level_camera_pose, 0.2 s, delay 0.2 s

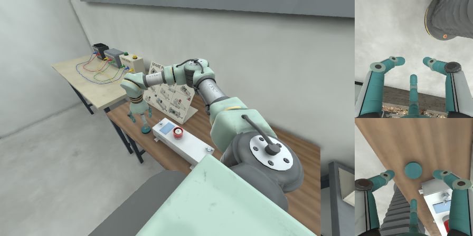R -194 505 464, 1 100 0, 100 -1 -4, 91, tips 0 -54 146, 47 27 147, -47 27 146. L -449 438 -117, 0 100 0, 99 0 14, 45, tips 0 31 147, 26 -15 147, -26 -16 146. Base. Head -46 46. Camera 597, 0 72 70, 100 0 0
R452626366501600500600499496091t500500500i500500500m500500500 L388609221500600500599500514045t500500500i500500500m500500500 B500500500 E500500

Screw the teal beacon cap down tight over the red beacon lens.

R451632366500600500600500499092m501500500 L388609221500600500599500514046
